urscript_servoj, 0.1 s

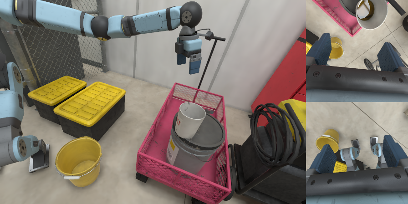R joints 81 13 -87 82 -99 90 -111, 619 8 846, 0 0 -100, 0 -100 0, 94. L joints 37 78 -7 54 57 -96 46, 441 965 970, 10 20 -98, 99 -14 7, 94. Torso joints 172. Camera 866 590 1177, -69 40 -60, 41 90 13
servoj([1.4100, 0.2257, -1.5151, 1.4395, -1.7285, 1.5692, -1.9319]) # right
rq_move(0) # right
servoj([0.6409, 1.3544, -0.1198, 0.9456, 0.9950, -1.6820, 0.7976]) # left
rq_move(0) # left
set_torso([0.172])

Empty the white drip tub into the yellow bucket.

servoj([1.4151, 0.2253, -1.5122, 1.4401, -1.7241, 1.5743, -1.9316]) # right
servoj([0.6620, 1.3530, -0.1289, 0.9419, 0.9873, -1.6902, 0.7933]) # left
set_torso([0.151])
